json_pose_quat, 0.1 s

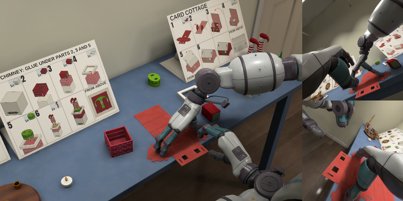R 693 -34 6, 1 3 -100, 2 100 3, 119, tips 23 -37 138, 30 148 142, 6 149 142. L 558 -34 116, 82 0 -57, -57 -2 -82, 52, tips 22 -22 153, 30 -94 155, 6 -94 154. Base. Camera -2 645 1021, 60 -47 -64, -61 -79 0
{"right": {"position": [0.693, -0.034, 0.006], "rotation": [0.003, 0.009, 1.000, 0.014], "gripper": 0.119, "thumb": [0.023, -0.037, 0.138], "index": [0.030, 0.148, 0.142], "middle": [0.006, 0.149, 0.142]}, "left": {"position": [0.558, -0.034, 0.116], "rotation": [0.325, -0.633, 0.620, -0.331], "gripper": 0.052, "thumb": [0.022, -0.022, 0.153], "index": [0.030, -0.094, 0.155], "middle": [0.006, -0.094, 0.154]}, "base": [0.000, 0.000, 0.000]}

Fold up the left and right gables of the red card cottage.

{"right": {"position": [0.692, -0.035, 0.002], "rotation": [0.000, 0.007, 1.000, 0.007], "thumb": [0.021, -0.026, 0.144], "index": [0.030, 0.141, 0.145], "middle": [0.006, 0.145, 0.143]}, "left": {"position": [0.558, -0.033, 0.115], "thumb": [0.022, -0.021, 0.153]}}
